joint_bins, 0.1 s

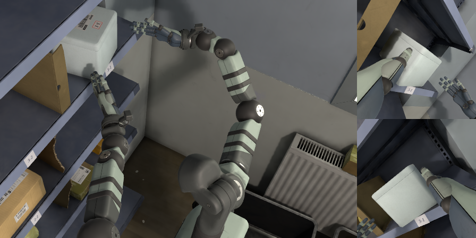R joints 127 86 94 71 46 -45 -12, 482 -468 704, 31 95 3, 95 -31 5, 23, tips 46 87 63, 22 118 84, 4 126 89, -15 122 82. L joints 146 -4 62 90 1 25 59, 456 -276 703, -3 -100 -1, -100 3 -9, 24, tips 47 -87 62, 22 -119 84, 3 -128 85, -15 -121 82. Torso joints 824. Camera 2 474 1715, 20 -57 -80, -88 -46 10

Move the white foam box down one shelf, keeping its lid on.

127 111 121 106 126 117 124 72 128 128 128 128 128 128 128 128 128 128 128 128 122 126 125 115 125 118 126 76 128 128 128 128 128 128 128 128 128 128 128 128 128
